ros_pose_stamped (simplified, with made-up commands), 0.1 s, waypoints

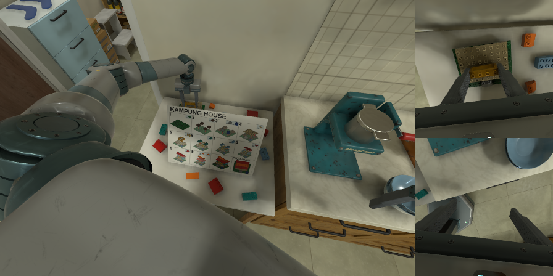R 443 -359 311, 0 0 -100, 0 -100 0, 128. L 621 504 67, 0 0 -100, 49 -87 -1, 63. Base. Head 34 58. Camera 112 39 800, 43 30 -85, 56 -83 0
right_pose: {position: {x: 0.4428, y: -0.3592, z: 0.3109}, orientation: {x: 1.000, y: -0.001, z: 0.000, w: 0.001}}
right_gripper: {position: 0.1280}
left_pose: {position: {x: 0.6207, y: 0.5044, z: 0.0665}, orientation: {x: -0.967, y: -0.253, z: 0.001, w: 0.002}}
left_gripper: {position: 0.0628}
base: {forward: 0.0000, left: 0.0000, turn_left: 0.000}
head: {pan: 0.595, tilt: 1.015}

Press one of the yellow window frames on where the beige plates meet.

right_pose: {position: {x: 0.4429, y: -0.3588, z: 0.3110}, orientation: {x: 1.000, y: 0.003, z: -0.001, w: 0.000}}
left_pose: {position: {x: 0.6171, y: 0.5026, z: 0.0644}, orientation: {x: -0.966, y: -0.258, z: 0.001, w: 0.002}}
left_gripper: {position: 0.0529}
base: {forward: -0.0001, left: -0.0002, turn_left: 0.000}
head: {pan: 0.605, tilt: 1.016}
